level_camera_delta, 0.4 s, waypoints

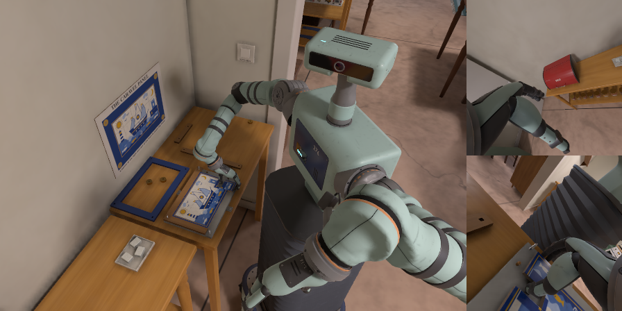R -17 1068 929, 0 100 0, 93 0 -37, 56, tips 13 5 105, 18 74 105, 3 75 105. L 68 517 219, 0 100 0, 95 0 31, 81, tips 13 10 103, 18 -89 104, 3 -90 105. Base. Camera 1092, 0 70 72, 100 0 0

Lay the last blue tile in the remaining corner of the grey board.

R499493501508500519499t500500500i500500500m500498500 L500500500500500500500 B500500500
